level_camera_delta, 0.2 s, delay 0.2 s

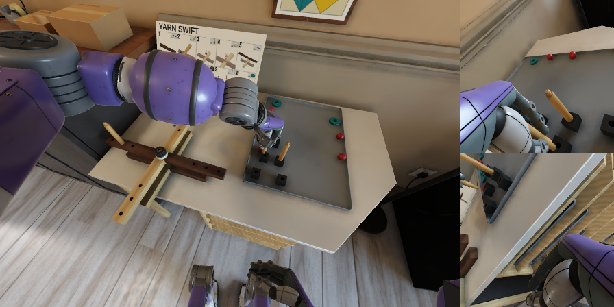R 59 481 -20, -93 15 35, 35 66 66, 4, tips 15 37 125, 21 56 125, 4 56 125, -12 57 122. L 109 394 299, 1 100 1, -80 1 -60, 6, tips 15 -36 124, 24 -55 125, 6 -57 125, -10 -41 58. Base. Head 7 56. Camera 493, 0 83 56, 100 0 0

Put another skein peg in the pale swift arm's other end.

R500500500500500500499t501501499i500500500m500500500r500500500 L423466467499520501494t501493498i499504499m500504499r500500500 B500500500 E500500
